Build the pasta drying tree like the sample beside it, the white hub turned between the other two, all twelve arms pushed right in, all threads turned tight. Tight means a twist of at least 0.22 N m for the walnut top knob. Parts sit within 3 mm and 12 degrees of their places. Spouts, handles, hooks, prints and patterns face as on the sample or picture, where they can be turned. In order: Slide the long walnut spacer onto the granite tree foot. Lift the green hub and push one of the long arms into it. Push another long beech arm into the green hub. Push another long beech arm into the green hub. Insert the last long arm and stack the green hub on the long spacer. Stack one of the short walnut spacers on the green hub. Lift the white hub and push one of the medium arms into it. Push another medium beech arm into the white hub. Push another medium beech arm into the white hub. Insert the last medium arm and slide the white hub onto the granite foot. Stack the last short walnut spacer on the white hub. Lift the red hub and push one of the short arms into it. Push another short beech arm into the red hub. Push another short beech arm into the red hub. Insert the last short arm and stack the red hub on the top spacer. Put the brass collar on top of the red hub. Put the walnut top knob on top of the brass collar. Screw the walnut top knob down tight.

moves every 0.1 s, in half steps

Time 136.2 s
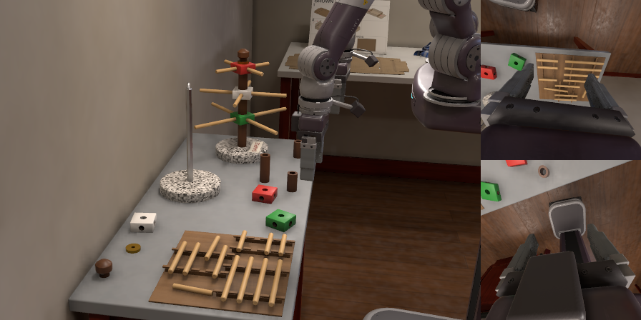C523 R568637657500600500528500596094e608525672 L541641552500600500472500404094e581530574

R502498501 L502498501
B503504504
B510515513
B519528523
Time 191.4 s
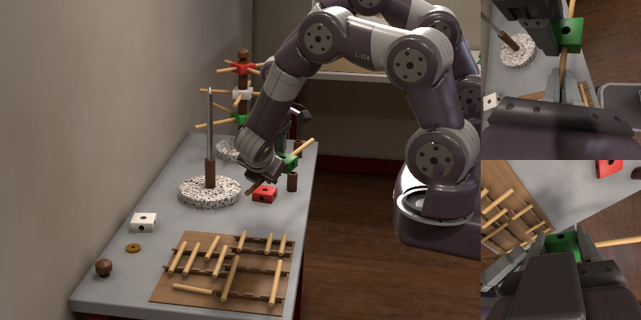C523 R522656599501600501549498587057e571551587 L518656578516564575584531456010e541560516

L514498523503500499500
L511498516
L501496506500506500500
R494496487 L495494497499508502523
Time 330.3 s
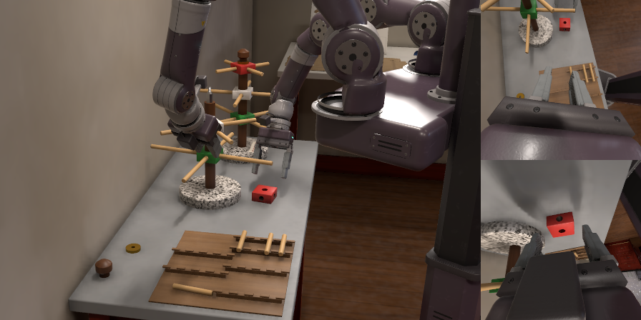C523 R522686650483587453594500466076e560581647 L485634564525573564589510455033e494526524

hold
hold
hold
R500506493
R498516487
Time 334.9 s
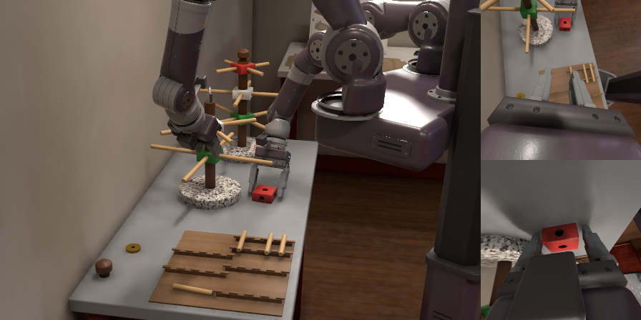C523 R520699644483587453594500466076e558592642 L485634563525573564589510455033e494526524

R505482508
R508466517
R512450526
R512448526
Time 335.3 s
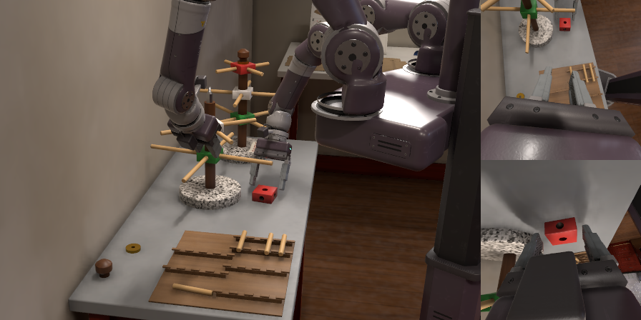C523 R521692647483587453594501466076e559586645 L485634564525573564589510455033e494526524

R509458520
R506474513
hold
hold
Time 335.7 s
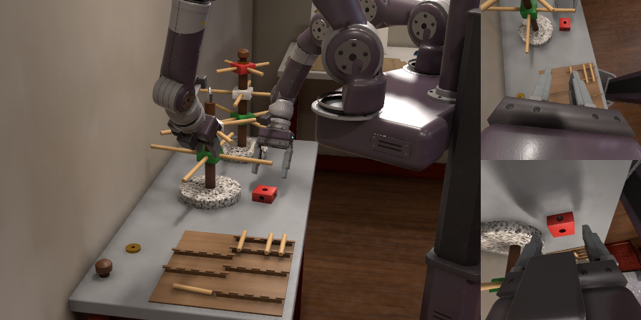C523 R522686650483587453594500466076e560580647 L485634564525573564589510455033e494526524

hold
R501506494
R498516487
R495530481
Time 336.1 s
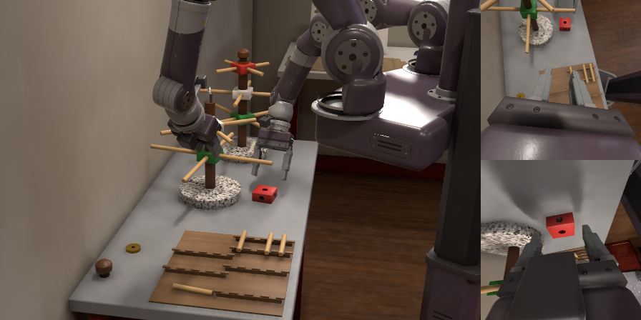C523 R522688649483587453594500466076e559582646 L485634564524573564589510455033e494526524

R493540477
R494542475500500500500
R495538478
R498526485
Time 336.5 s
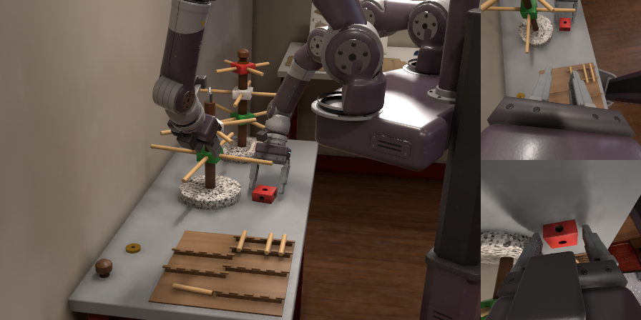C523 R520697644483587453594500466076e558591643 L485634564524573564589510455033e494526524

R499514490
hold
R502502497
hold
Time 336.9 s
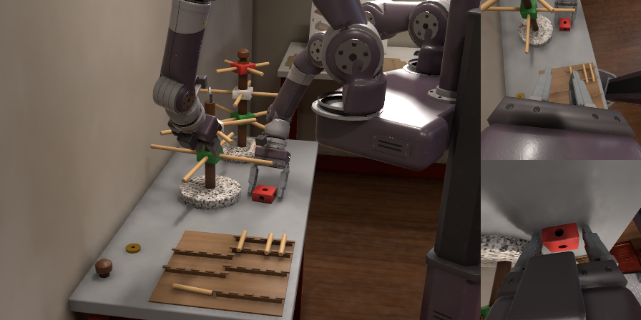C523 R520699643483587453594500466076e558593642 L485634563524573564589510455033e494526524

R502502497499500502460
R502502497499500502460
R500502500500500500460
R501502498500500500490
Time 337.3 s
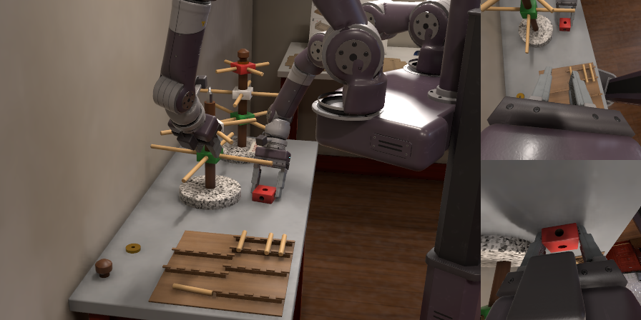C523 R520699643483586453594500466061e558593642 L485634563524573564589510455033e494527524

R501502498500500500490
R501502498500500500490
hold
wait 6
R501502498500500500510
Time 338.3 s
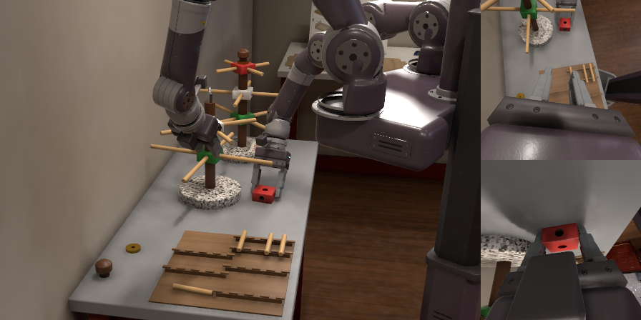C523 R520699643483586453594500466063e558593642 L485634563524573564589510455033e494527524

R501502498500500500507
hold
hold
R498500499
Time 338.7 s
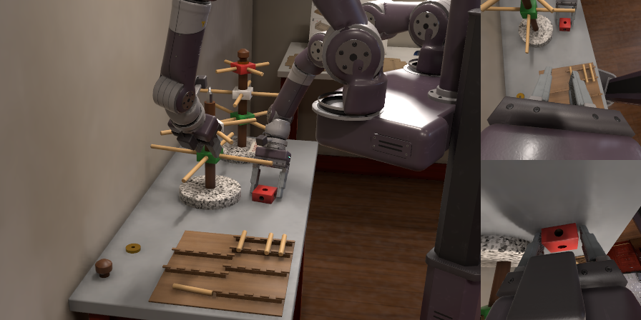C523 R520699643483586453594500466068e559593642 L485634563524573564589510455033e494527524

R500498500
R500496500500498500460
R502496501500500500460
R503498499500500500490
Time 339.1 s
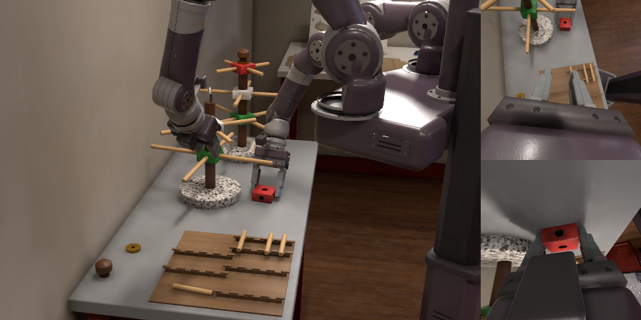C523 R520699643483587453594500466061e558592642 L485634564525573564589510455033e494526524

R503498499500500500490
R503498499499500502490
hold
hold
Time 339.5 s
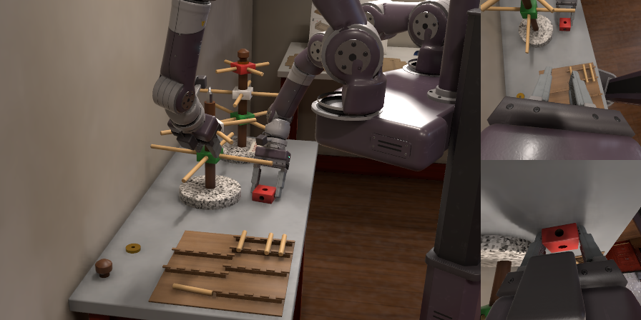C523 R520699643483586452594500467061e559593642 L485634563524573564589510455033e494526524

hold
R501498498502500501515
hold
R503498499500500500500
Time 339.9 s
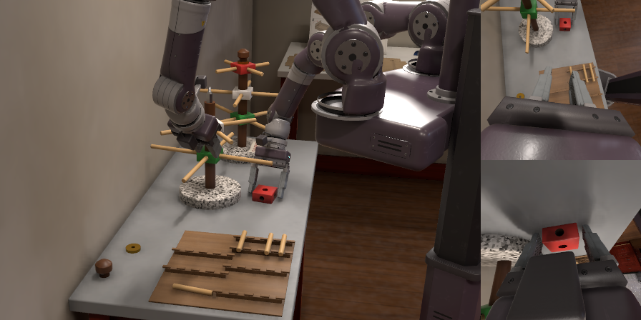C523 R520699643483586453594501467076e558592642 L485634563525573564589510455033e494526524

R503498499
R502492504
R504482509
R508466517
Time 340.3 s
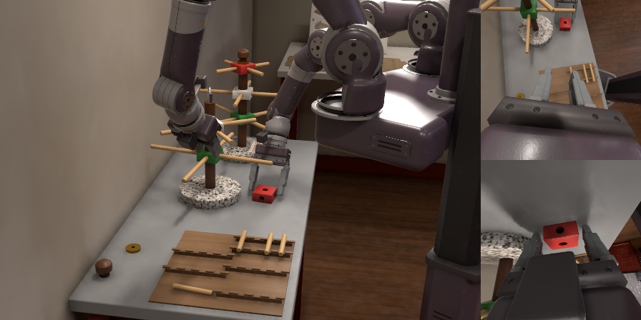C523 R520696645483586453594500466076e559591643 L485634564525573564589510455033e494526524

R513450525
R512446526
R509458520
R506476513
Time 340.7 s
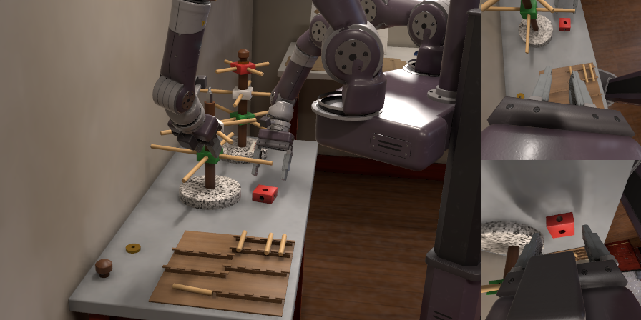C523 R522687650483586453594501466076e560581647 L485634564525573564589510455033e494527524

hold
R501496498
R501496498
hold
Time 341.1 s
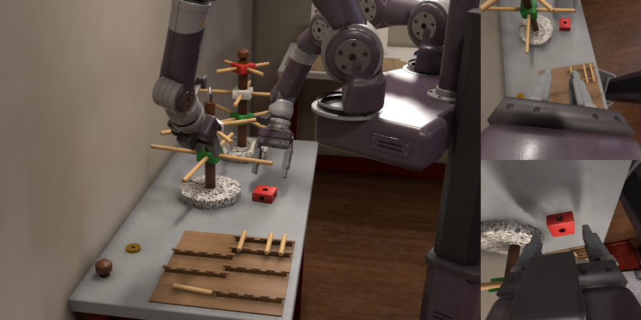C523 R522686650483586453594500466076e560580647 L485634564525573564589510455033e494526524

R502502497
R500510493
R497520486
R495530481
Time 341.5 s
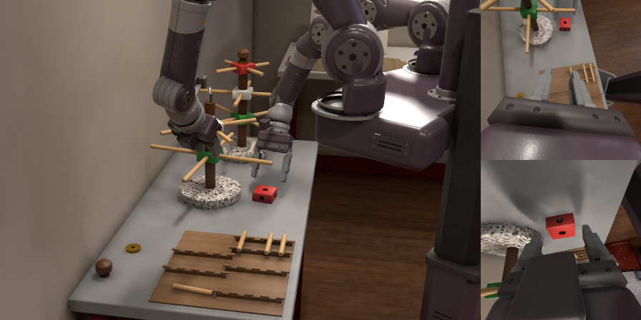C523 R522689648483586453594500467076e559583646 L485634564524573564589510455033e494526524

R495534478
R496534479
R498526485
R499516490
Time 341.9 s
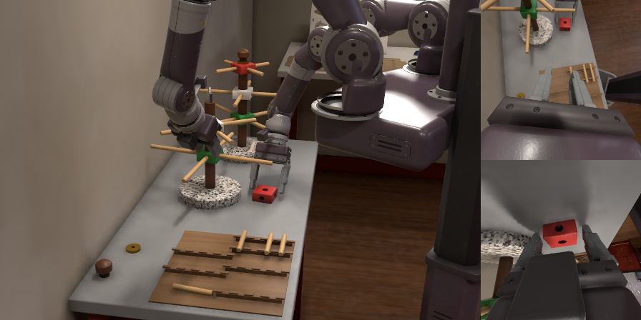C523 R521696645483586452594500467076e559590643 L485634563524573564589510455033e494526524

R499508494
hold
hold
R503498499501500498460
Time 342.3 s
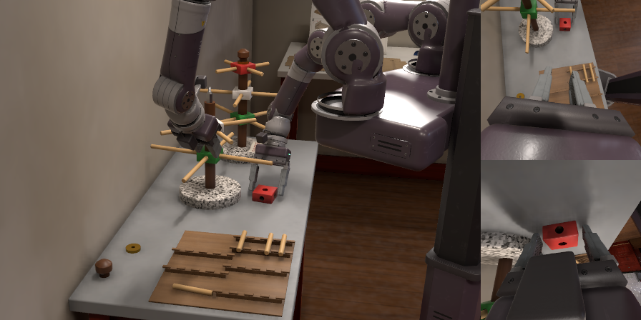C523 R520697644483586453594500466076e559591643 L485634564525573564589510455033e494526524

R503498499501500498460
R503498499500500500460
R503498499499500502490
R501498498500500500490
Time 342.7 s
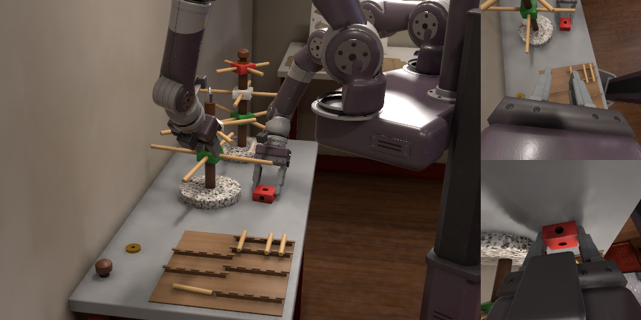C523 R520697644483586452594500466057e558591643 L485634563525573564589510455033e494526524

R501498498500500500490
hold
hold
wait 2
R502486501
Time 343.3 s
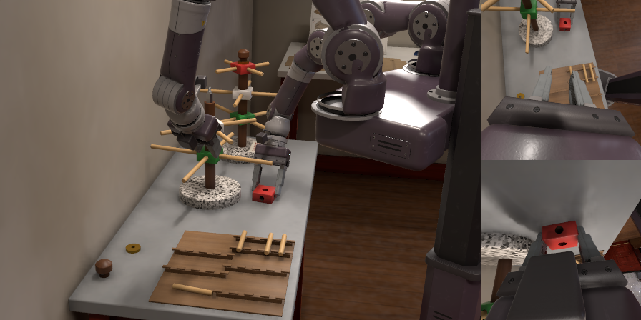C523 R520697644484586452594499467057e558591643 L485634564525573564589510455033e494526524

R502470501
R505450503500506500500
R511438509500516500500
R524440526500540500500
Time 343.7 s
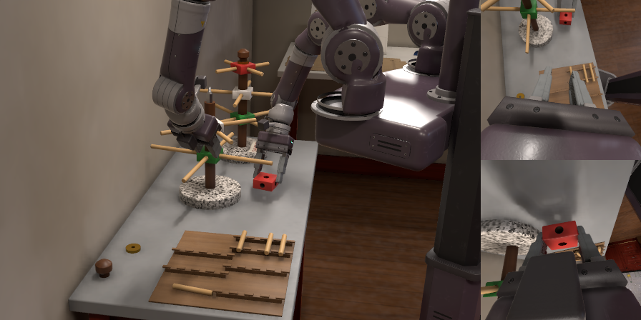C523 R521686646479587455591501458057e558579645 L485634563525573564589510455033e494526524

R536452544498564499500
R547474557498578499500
R551492562500586500500
R553508563500588500500
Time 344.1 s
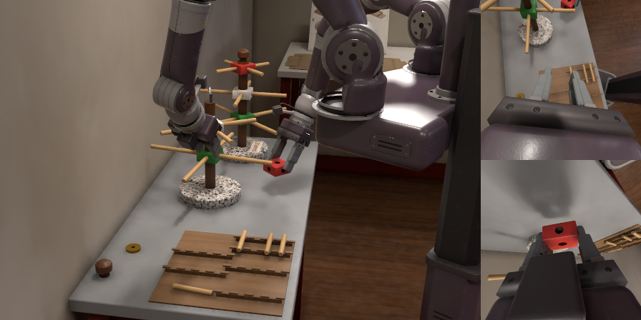C523 R531682658456586474551500414057e569568651 L485634564525573564589510455033e494527524

R554518564501588498500
R556524565501590498500e546512502
R554526564501588498500e539518498
R550528557501576498500
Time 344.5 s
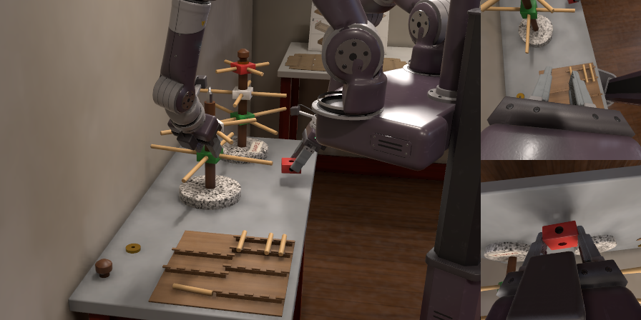C523 R543687672450587505488499401057e580570652 L485634564525573564589510455033e494526524

R541528544503560499500
R524526526503536499500
R508524510
R499514502500502500500
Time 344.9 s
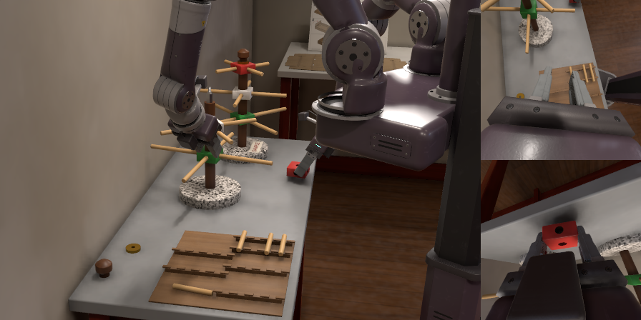C523 R548693677453587516467500406057e583576650 L485634564524573564589510455033e494527524

hold
R500496500502500501500
hold
R501498498
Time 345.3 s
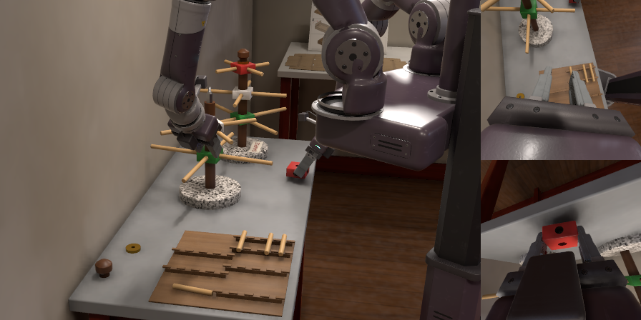C523 R547693677453587517466500406057e583576650 L485634564524573564589510455033e494527524

hold
R499502497
R500506500
R500512500
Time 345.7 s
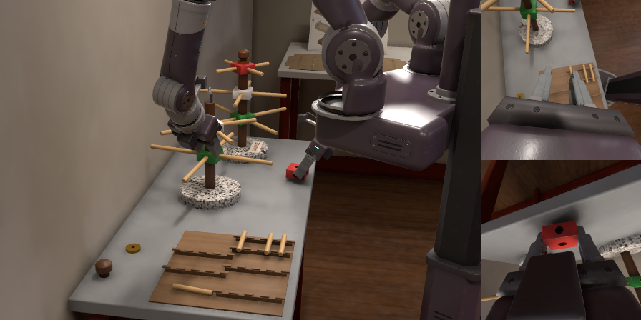C523 R547695677453587517466500406057e583578650 L485634564524573564589510455033e494527524

R501516498
R501512498
R501506498499500502519
hold
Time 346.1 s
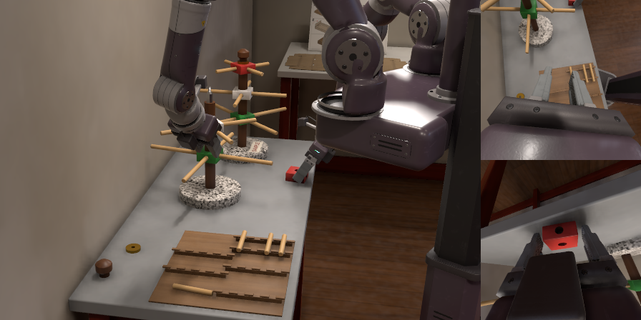C523 R547697677452586516466499406076e583580650 L485634564524573564589510455033e494526524

hold
hold
R503496499
R509484496
R517470492
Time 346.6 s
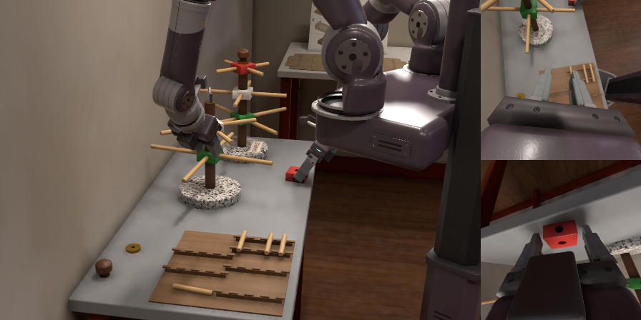C523 R548695677452586516466499406076e583579650 L485634564525573564589510455033e494527524

R530450486503492499500
R541436479501480498500
R545438469500456496500
R543452465502432489500
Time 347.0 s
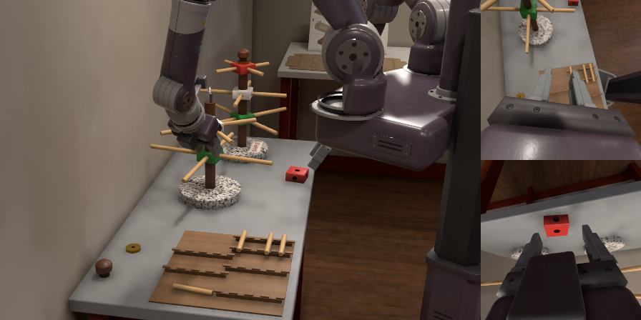C523 R557683671452588507489502401076e589567652 L485634563525573564589510455033e494527524

R536472473505418484500
R524488484506416483500
R509500496508422479500
R497508508512428477500
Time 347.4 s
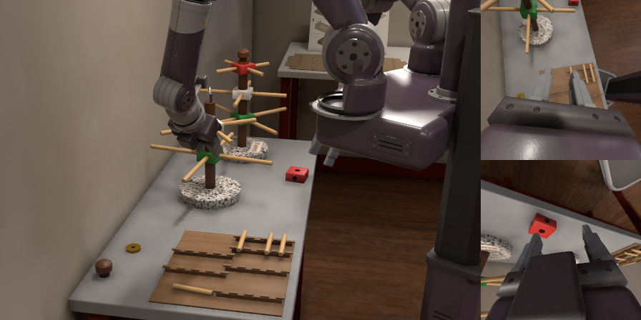C523 R560681669467594487547504412076e587561658 L485634564524573564589510455033e494527524

R487510518514434478500
R477510526515440479500
R466510536520442479500
R458510545523442479500
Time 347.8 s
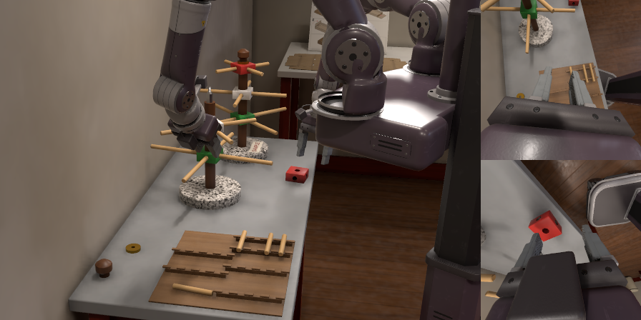C523 R554684676489599489581503442076e575562659 L485634564524573564589510455033e494526524

R454516547522446480500
R457524544519456484500
R473526528512474491500
R491524511507490497500
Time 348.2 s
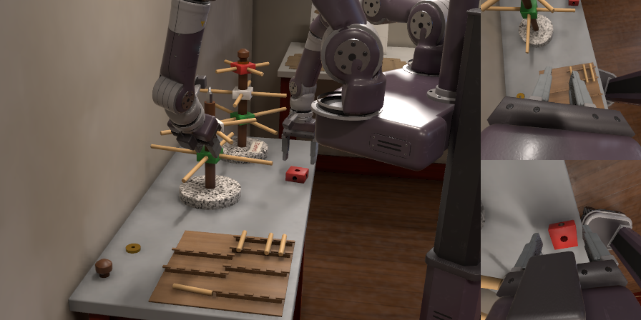C523 R547689684500600499594499465076e566571655 L485634564524573564589510455033e494526524

R502516501
hold
hold
hold
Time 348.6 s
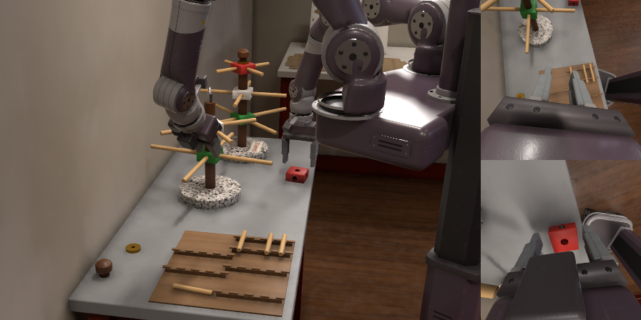C523 R547691684500600500594500466076e566573655 L485634564524573564589510455033e494526524

R501508498
R504518498500498500500
R505532496
R504538498
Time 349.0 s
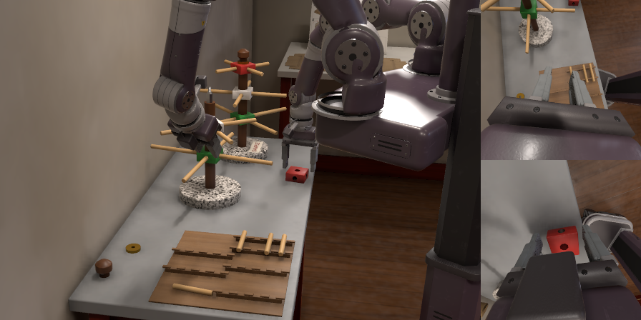C523 R547696683501600499594499467076e567577655 L485634564524573564589510455033e494526524

R504530498
R503516499
R501506498
hold
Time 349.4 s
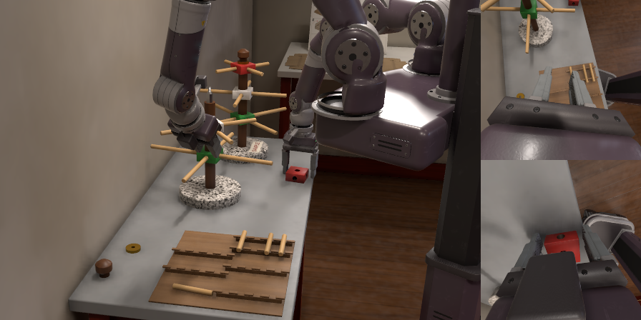C523 R547700683501600500594499466076e567582654 L485634564524573564589510455033e494526524

hold
R503498499502500501460
R503498499500500500460
R501498498500500500460
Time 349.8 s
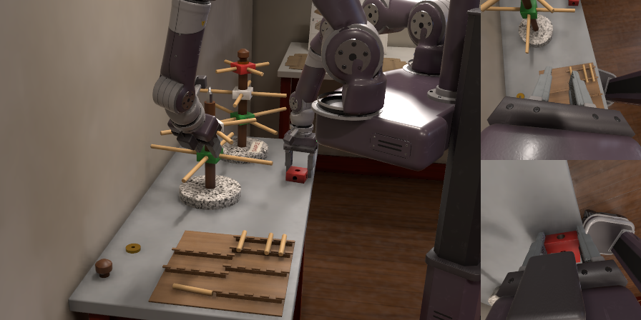C523 R548700683500600500594500466057e567582654 L485634564524573564589510455033e494526524

R500498500500500500490
R501498498500500500490
R501498498500500500490
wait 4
R503486499 L506518490500502500500
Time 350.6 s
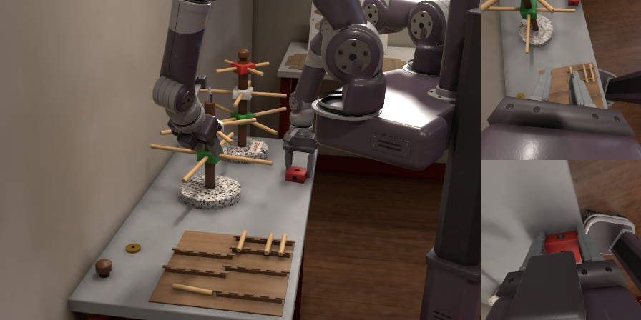C523 R547699683500600500594500466057e567582654 L485635563525573564588510454033e494526524

R501472498 L514542478499504497500
R499452494500494500500 L523572463498508496500
R494436487500486500500 L530596451496512495500
R482428468500460500500 L535606444497512493500
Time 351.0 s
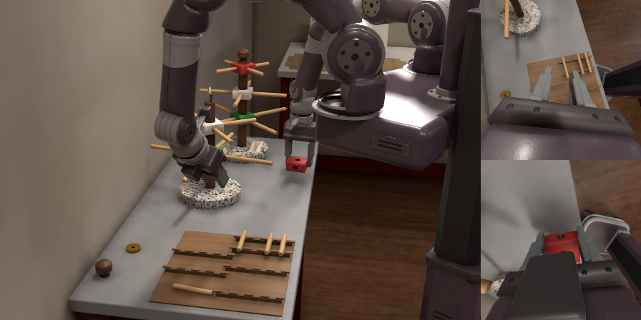C523 R546688682500600501597500475057e566572654 L491652555532573561585506448033e487539520

R470430446498432499500 L534604446496512495500
R460430431498412499500 L528582459497510498500
R458432423498402499500 L520554472497506498500
R457432422498398499500 L511526486
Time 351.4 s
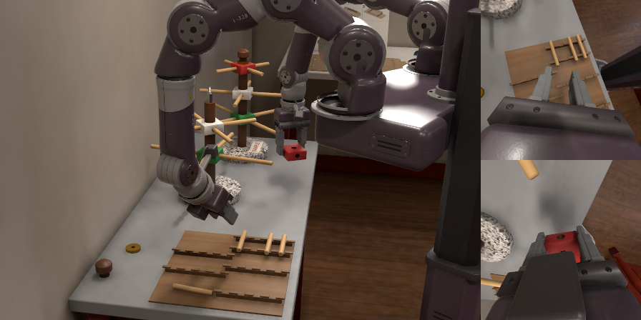C523 R539676669500600501595500530057e558555647 L495667548538572558582503443033e483556514

R458434420498396499500
R458436420497396501500
R456438419497398501500
R456438419498398499500
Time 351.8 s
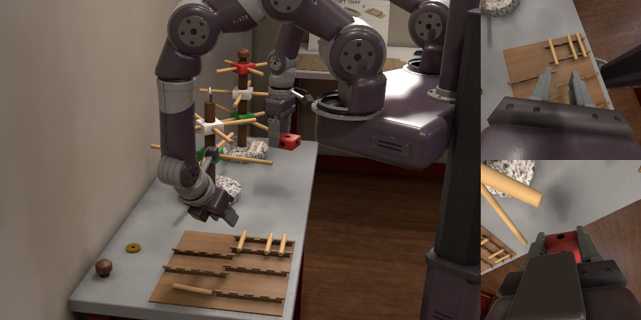C523 R528660650500600501539499592057e552541634 L496668547538573557582502443033e483557514

R456440419498396499500
R458444420498396499500
R459446418498398499500
R459448418498398499500
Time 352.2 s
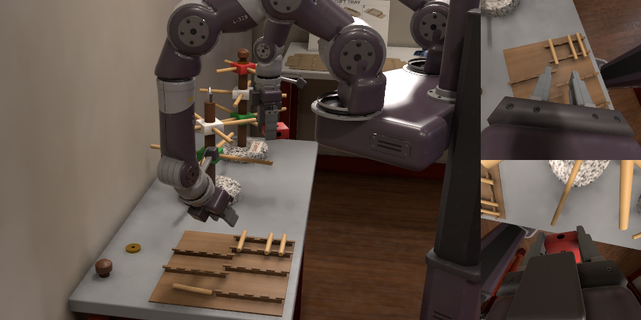C523 R518649633500600501465499594057e549531620 L496668547538573557582502443033e483557514

R458452420497396501500
R458458420497396501500
R460462421498398499500
R460466421498398499500
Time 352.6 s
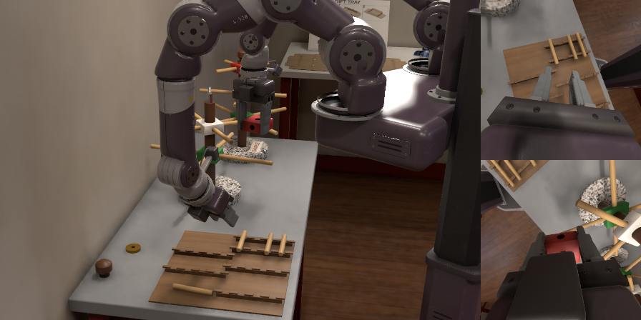C523 R509640616501600501410501543057e547526607 L496668547537573557582502443033e483557514

R460470421497396501500
R461476422497398501500
R461482422499398502500
R461488422499398502500
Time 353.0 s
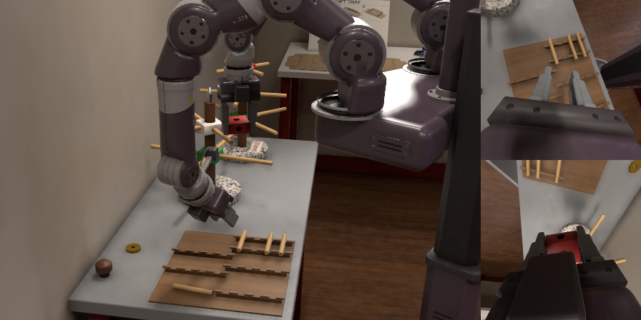C523 R499636599500600501405501468057e545525596 L496668547537573557582502443033e483557514

R460494424497398501500
R460500424497400501500
R461506429499404502500
R471508444499426502500
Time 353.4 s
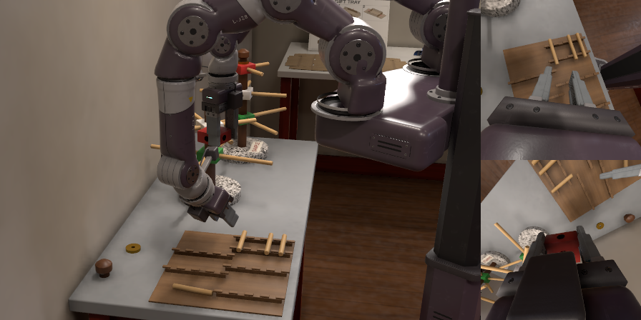C523 R491636583501600501450501414057e541530587 L495668547537573557582502443033e483557514

R481506462499450502500
R493502481499474502500
hold
hold
